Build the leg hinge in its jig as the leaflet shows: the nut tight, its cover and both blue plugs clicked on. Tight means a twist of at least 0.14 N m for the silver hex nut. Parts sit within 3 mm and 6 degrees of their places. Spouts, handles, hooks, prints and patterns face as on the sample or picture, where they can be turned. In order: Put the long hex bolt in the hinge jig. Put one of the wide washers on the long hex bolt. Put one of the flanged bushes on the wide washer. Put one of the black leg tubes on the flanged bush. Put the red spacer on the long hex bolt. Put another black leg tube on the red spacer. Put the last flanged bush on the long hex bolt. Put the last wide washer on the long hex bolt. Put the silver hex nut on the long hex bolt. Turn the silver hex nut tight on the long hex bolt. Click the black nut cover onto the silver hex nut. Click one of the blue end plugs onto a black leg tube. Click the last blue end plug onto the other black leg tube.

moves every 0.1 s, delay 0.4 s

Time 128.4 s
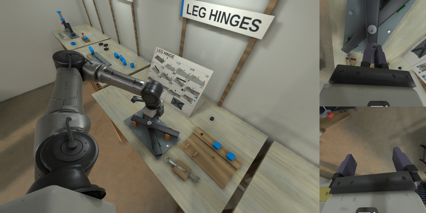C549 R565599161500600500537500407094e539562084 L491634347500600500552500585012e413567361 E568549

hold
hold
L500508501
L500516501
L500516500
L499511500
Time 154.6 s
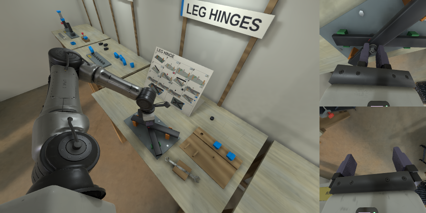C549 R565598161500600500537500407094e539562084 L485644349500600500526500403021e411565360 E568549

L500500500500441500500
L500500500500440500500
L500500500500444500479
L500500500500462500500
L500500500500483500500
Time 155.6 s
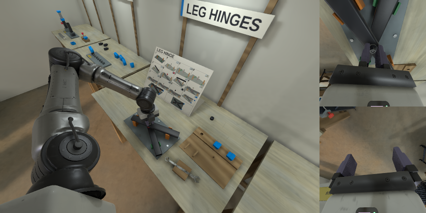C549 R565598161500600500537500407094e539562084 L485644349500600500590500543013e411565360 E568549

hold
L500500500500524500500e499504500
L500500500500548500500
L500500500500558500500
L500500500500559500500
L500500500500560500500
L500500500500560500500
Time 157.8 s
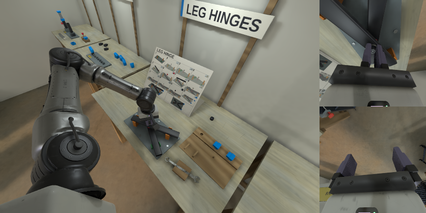C549 R565599161500600500537500407094e539562084 L485645349500600500401500488012e411565360 E568549

L500500500500559500500e499502500
L500500500500559500500
L500500500500556500510
L500500500500538500509
L500500500500518500500
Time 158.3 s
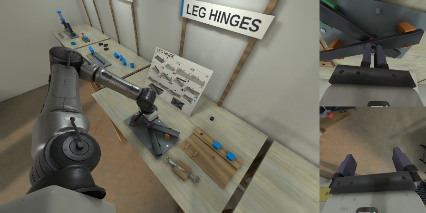C549 R565599161500600500537500407094e539562084 L485645349500600500443500582012e412564360 E568549

hold
hold
hold
L500500500
hold
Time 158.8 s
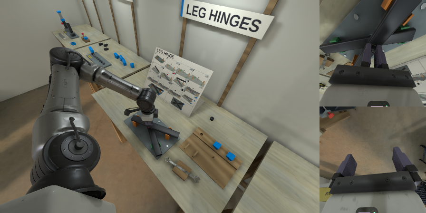C549 R565599161500600500537500407094e539562084 L485645349500600500507500600014e412565360 E568549

hold
L500500500500476500500
L500500500500452500500
L500500500500442500500
L500500500500441500500
L500500500500440500500
L500500500500440500500e498502500
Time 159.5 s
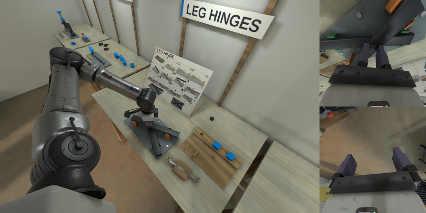C549 R565599161500600500537500407094e539562084 L485645349500600500484500599021e412565360 E568549

L500500500500440500500
L500500500500441500500
L500500500500441500500
L500500500500441500500
L500500500500440500500
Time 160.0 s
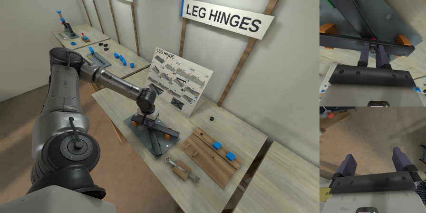C549 R565599161500600500537500407094e539563084 L485646349500600500406500533021e412565360 E568549

L500500500500440500500
L500500500500441500500
L500500500500441500500e498503500
L500500500500441500500
L500500500500440500500
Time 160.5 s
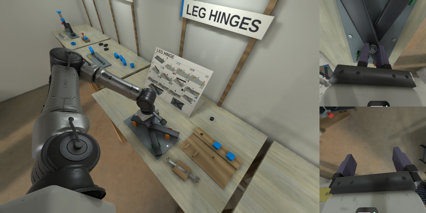C549 R565599161500600500537500407094e539563084 L485646349500600500427500432021e412565360 E568549

L500500500500440500500
L500500500500440500500
L500500500500441500500
L500500500500441500500
L500500500500441500500
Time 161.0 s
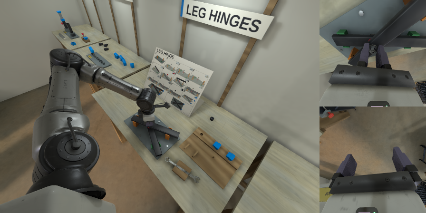C549 R565599161500600500537500407094e539563084 L485646349500600500526500403021e411566360 E568549

L500500500500440500500
L500500500500440499500e498504499
L500500500500444499479
L500500500500463500500
L499500500500483500500
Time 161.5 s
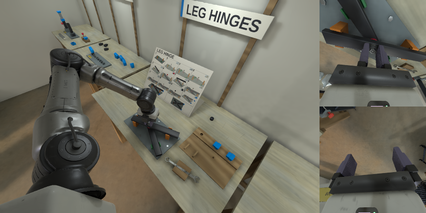C549 R565599161500600500537500407094e539563084 L485646349500600500597500477021e412566360 E568549

L500500500500495500500
hold
hold
hold
hold
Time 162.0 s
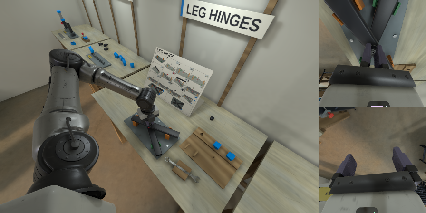C549 R565598161500600500537500407094e539562084 L485645349500600500590500543013e411566360 E568549

L500500500500523500500
L500500500500547500500
L500500500500557500500
L500500500500557500500
L500500500500558500500
L500500500500558500500
L500500500500557500500
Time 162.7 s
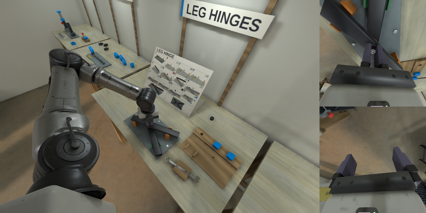C549 R565598161500600500537500407094e539562084 L485645349500600500599500512012e411566360 E568549

L500500500500558500500
L500500500500558500500
L500500500500558500500e499504500
L500500500501558500500
L500500500501558500500
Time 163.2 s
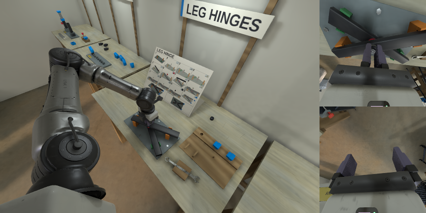C549 R565598161500600500537500407094e539562084 L485645349500600500560500420012e411565360 E568549

L500500500500558500500
L500500500500558500500
L500500500500558500500
L500500500500558500500
L500500500500558500500
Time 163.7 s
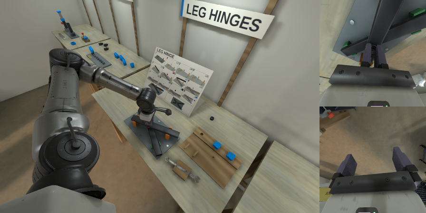C549 R565598161500600500537500407094e539562084 L485645349500600500460500408012e411566360 E568549

L500500500500557500500
L500500500500557499500
L500500500500558499500
L500500500500558500500
L500500500500556500500
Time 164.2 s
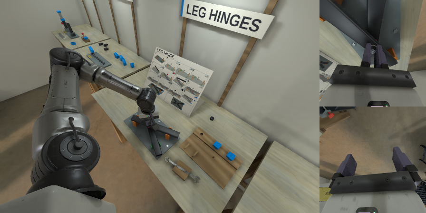C549 R565598161500600500537500407094e539562084 L485645349500600500401500490012e412565360 E568549

L500500500500546500500e498503500
L500500500500535500500
L500500500500529500500
L500500500500528500500
L500500500500528500500
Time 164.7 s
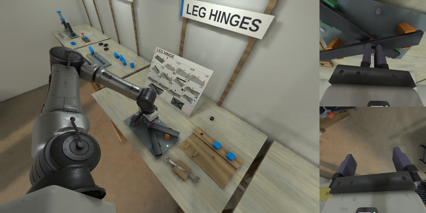C549 R565598161500600500537500407094e539562084 L485645349500600500440500580012e412564360 E568549

L500500500500526500500
L500500500500517500500
hold
hold
hold
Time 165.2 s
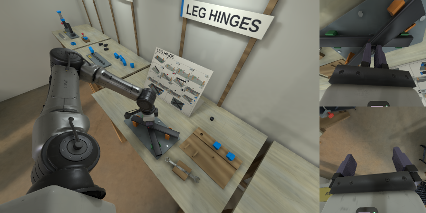C549 R565599161500600500537500407094e539563084 L485646349500600500492500600012e412565360 E568549

L500500500500501500510
L500500500500501500509
hold
hold
hold
hold
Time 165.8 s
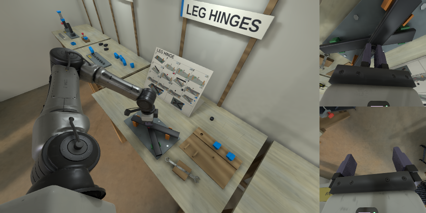C549 R565599161500600500537500407094e539562084 L485646349500600500506500600012e412565360 E568549

L502495500500500500513
L506486501500498500500
L517482503500494500500
L533485507500488500500
L547490509500483500500
L554493510500481500500
